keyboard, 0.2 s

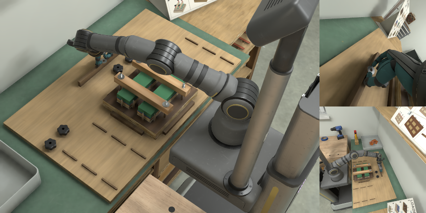R -129 1285 1249, -1 100 0, 60 0 80, 11, tips 14 21 91, 15 54 91, 5 37 62. Base. Camera 1326, 5 78 63, 100 -6 0

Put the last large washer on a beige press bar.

> z2 thumb 0 -2 0 index 1 -2 -1
